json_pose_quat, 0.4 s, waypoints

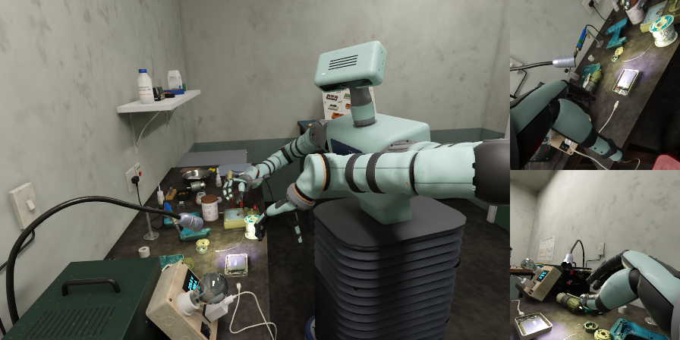R 477 -140 883, 24 87 -43, 75 11 65, 18, tips 13 24 105, 18 55 106, 3 55 105. L 430 200 918, 0 0 -100, -82 57 0, 81, tips 13 8 104, 18 -86 105, 3 -86 106. Base. Camera 628 804 1303, -22 -92 -32, -97 25 -5
{"right": {"position": [0.477, -0.140, 0.883], "rotation": [0.131, -0.420, -0.734, -0.517], "gripper": 0.018, "thumb": [0.013, 0.024, 0.105], "index": [0.018, 0.055, 0.106], "middle": [0.003, 0.055, 0.105]}, "left": {"position": [0.430, 0.200, 0.918], "rotation": [0.002, 0.464, -0.886, 0.001], "gripper": 0.081, "thumb": [0.013, 0.008, 0.104], "index": [0.018, -0.086, 0.105], "middle": [0.003, -0.086, 0.106]}, "base": [0.000, 0.000, 0.000]}

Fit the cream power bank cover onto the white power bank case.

{"right": {"position": [0.500, -0.102, 0.899], "rotation": [0.153, -0.402, -0.791, -0.436], "thumb": [0.013, 0.025, 0.104], "middle": [0.003, 0.054, 0.105]}, "left": {"rotation": [0.002, 0.464, -0.886, 0.002], "thumb": [0.013, 0.007, 0.105]}}
